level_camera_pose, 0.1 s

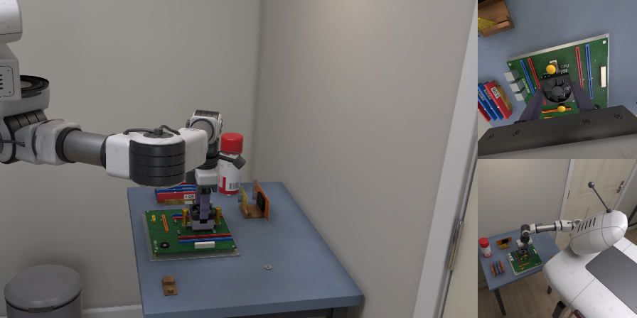R -54 649 1323, -2 100 8, 23 8 -97, 53. Base. Camera 725, 2 36 93, 100 -6 0
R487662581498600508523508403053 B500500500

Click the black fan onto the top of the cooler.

R487663581500600503523503403047
